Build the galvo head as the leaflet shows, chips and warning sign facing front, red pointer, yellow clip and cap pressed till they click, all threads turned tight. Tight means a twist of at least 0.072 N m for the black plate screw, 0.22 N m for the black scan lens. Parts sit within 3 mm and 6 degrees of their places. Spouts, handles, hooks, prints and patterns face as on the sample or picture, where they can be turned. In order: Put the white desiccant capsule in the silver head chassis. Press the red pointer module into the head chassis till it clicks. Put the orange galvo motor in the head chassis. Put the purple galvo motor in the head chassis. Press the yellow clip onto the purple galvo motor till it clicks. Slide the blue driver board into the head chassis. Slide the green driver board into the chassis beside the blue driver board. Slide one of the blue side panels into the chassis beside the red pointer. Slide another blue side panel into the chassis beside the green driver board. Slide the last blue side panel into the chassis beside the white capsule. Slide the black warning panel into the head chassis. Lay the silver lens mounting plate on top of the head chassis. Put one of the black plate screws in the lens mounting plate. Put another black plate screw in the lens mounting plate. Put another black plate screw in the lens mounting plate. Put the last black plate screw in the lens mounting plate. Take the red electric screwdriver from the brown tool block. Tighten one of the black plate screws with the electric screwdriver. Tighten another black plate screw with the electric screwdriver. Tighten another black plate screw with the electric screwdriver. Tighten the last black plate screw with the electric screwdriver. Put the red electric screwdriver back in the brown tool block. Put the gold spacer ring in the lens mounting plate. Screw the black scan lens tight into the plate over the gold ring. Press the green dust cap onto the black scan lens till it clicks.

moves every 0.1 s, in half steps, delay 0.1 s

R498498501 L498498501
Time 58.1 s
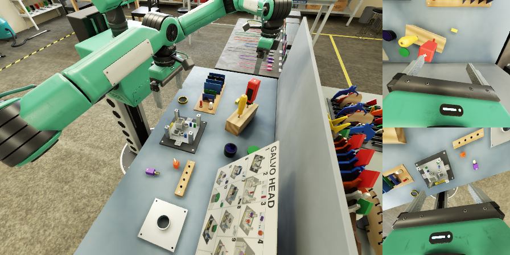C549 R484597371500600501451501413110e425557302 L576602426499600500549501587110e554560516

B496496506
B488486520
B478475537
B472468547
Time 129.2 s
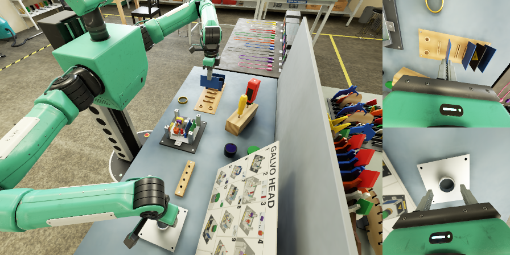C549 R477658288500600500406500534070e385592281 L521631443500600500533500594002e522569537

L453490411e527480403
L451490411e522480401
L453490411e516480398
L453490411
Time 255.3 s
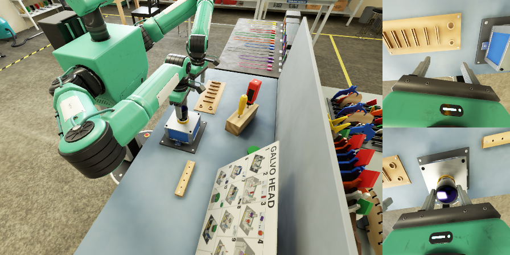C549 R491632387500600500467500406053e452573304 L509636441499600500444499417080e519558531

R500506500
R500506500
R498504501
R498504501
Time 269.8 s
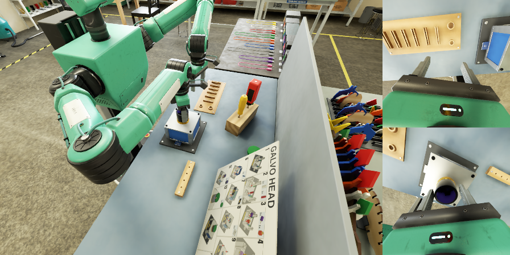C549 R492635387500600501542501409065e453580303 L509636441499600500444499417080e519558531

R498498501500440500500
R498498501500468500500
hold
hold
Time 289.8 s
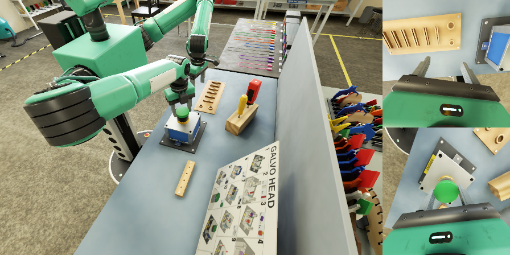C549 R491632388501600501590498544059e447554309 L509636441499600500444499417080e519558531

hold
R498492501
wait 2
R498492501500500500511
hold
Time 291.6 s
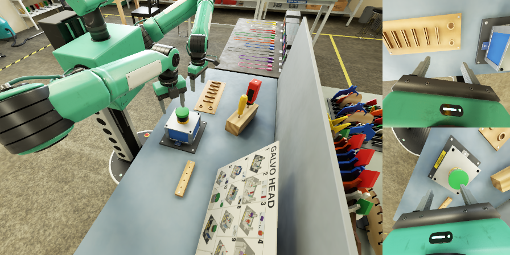C549 R480618379501600501590499544073e430550301 L509636441499600500444499417080e519558531

R423458445
R430470449e412516464
R445484460
R463496475
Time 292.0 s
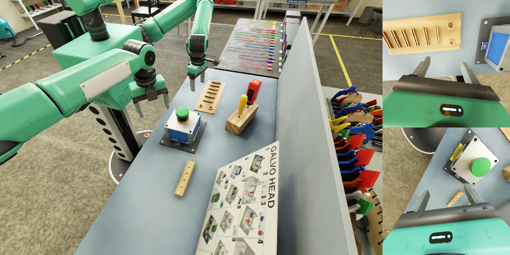C549 R465612368501600501590499544090e411554292 L509636441499600500444499417080e519558531

R481500488
R492500496
hold
hold
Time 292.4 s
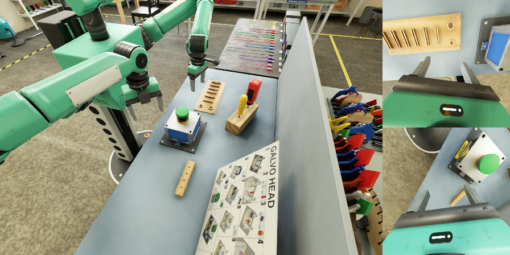C549 R463612366500600501590499544090e408555291 L509636441499600500444499417080e519558531

hold
hold
hold
hold
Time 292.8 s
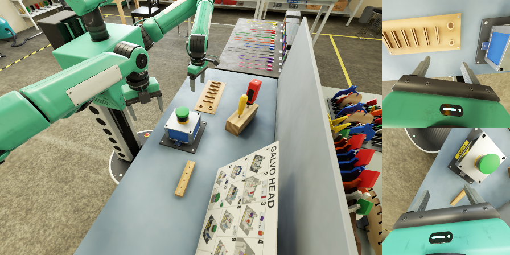C549 R463612366500600501590499544090e408555291 L509636441499600500444499417080e519558531

hold
hold
hold
hold
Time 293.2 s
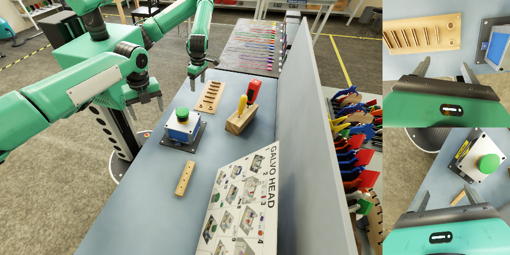C549 R463612366500600501590499544090e408555291 L509636441499600500444499417080e519558531

done
